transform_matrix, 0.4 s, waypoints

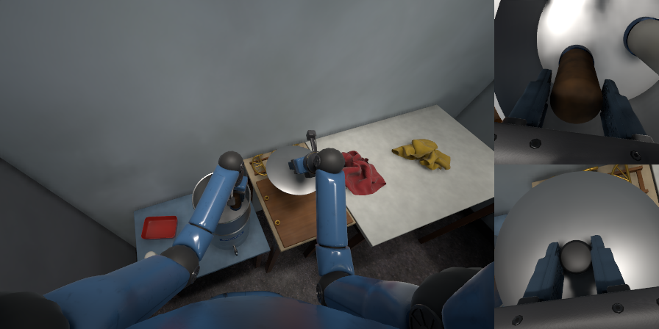R 569 -208 435, 55 15 -82, 27 -96 0, 33. L 510 26 318, 0 0 -100, 27 96 0, 55. Base. Camera 102 -4 1120, 57 -3 -82, -5 -100 0
right matrix: 0.793 0.267 0.548 0.569 0.219 -0.964 0.153 -0.208 0.569 -0.002 -0.822 0.435; gripper: 0.033
left matrix: -0.964 0.265 -0.001 0.510 0.265 0.964 0.000 0.026 0.001 0.000 -1.000 0.318; gripper: 0.055
base: 0.000 0.000 0.000

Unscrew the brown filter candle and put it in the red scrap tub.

right matrix: 0.792 0.267 0.549 0.569 0.219 -0.964 0.153 -0.208 0.570 -0.001 -0.822 0.436; gripper: 0.022
left matrix: -1.000 0.005 -0.001 0.510 0.005 1.000 0.000 0.026 0.001 0.000 -1.000 0.318; gripper: 0.037
